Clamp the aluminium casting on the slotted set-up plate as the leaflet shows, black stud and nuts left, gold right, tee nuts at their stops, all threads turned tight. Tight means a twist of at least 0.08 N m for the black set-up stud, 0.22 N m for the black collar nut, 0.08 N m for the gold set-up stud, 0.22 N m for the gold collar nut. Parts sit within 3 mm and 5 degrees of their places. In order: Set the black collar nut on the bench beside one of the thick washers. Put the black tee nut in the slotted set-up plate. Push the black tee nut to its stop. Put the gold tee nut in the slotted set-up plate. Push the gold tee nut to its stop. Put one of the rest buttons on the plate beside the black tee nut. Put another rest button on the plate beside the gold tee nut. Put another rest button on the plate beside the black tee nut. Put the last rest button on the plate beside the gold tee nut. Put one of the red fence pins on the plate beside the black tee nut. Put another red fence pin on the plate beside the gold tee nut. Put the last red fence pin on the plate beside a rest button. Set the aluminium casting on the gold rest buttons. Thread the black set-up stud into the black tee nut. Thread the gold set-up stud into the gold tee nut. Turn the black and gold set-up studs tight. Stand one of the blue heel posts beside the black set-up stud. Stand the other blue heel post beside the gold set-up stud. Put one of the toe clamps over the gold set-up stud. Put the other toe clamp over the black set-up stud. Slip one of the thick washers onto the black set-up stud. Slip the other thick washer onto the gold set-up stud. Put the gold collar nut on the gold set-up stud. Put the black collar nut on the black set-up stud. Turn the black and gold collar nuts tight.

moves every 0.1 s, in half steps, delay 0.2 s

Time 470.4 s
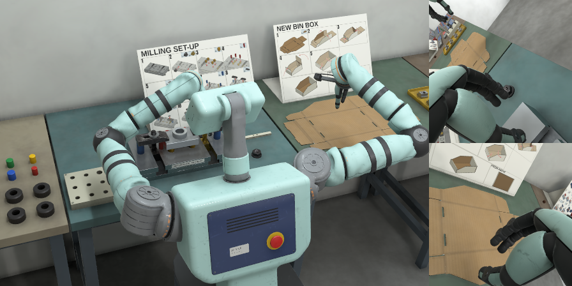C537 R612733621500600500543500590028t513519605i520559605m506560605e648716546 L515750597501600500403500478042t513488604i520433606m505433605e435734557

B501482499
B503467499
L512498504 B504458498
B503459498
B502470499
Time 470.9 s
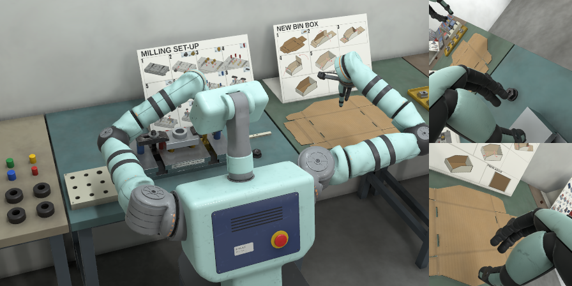C537 R617732623501600500543499590028t513519605i520559605m506560605e655716549 L520749599501600500402501478042t513488604i520433606m505433605e442734560

B501487500
hold
hold
hold
hold
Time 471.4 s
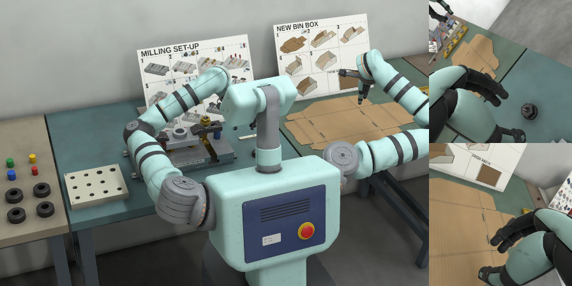C537 R630733628500600500543500590028t513519605i520559605m506560605e666716555 L532749605501600500402501478042t513488604i520433606m505433605e453734566

hold
hold
hold
hold
hold
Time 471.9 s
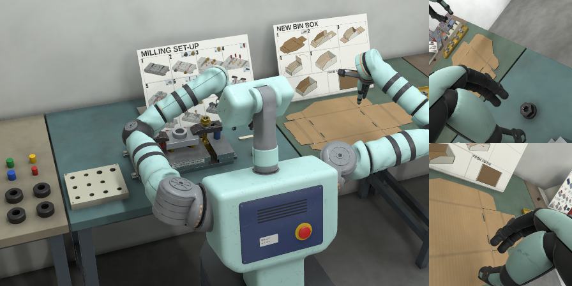C537 R631734629500600500544500590028t513519605i520559605m506560605e666716554 L534750605500600500402500478042t513488604i520433606m505433605e454734566

L508506502500488500500
L516516505500474500500
L524526507500458500500
L532536511500444500500
L537540515502438500500
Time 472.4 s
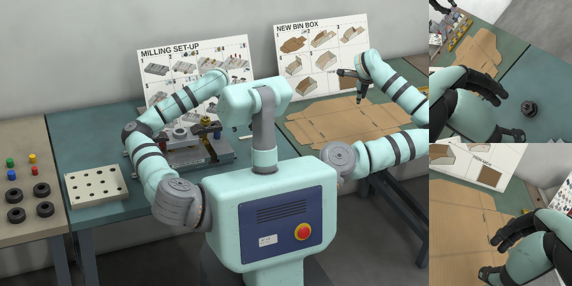C537 R631734629500600500544500590028t513519605i520559605m506560605e666716554 L535752606500600500405500469042t513488604i520433606m505433605e454735566

L537542515502438500500
L539542515500438500500
L537540513500440500500e549496516
L526530509502452500500
L516518505502468500500
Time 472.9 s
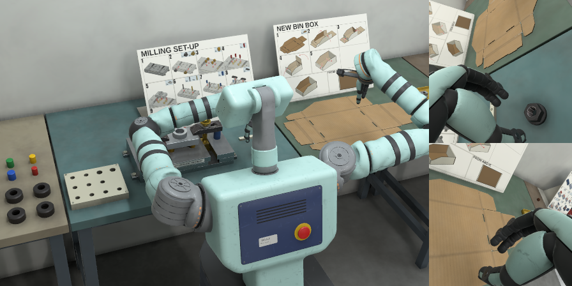C537 R631733629500600500544500590028t513519605i520559605m506560605e666716554 L545764610500600499436499423042t513488604i520433606m505433605e460732569

L508508502502484500500
L502502498500494500500
L500500496500498500500
L500498498
hold
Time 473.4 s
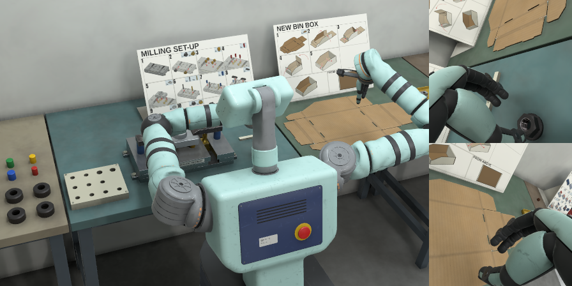C537 R631733629500600500544500590028t513519605i520559605m506560605e666716554 L549769612500600500459500409042t513488604i520433606m505433605e467731571

hold
L496508496500494500500
L496520496500488500500
L496530498500488500500
L496538498500490500500
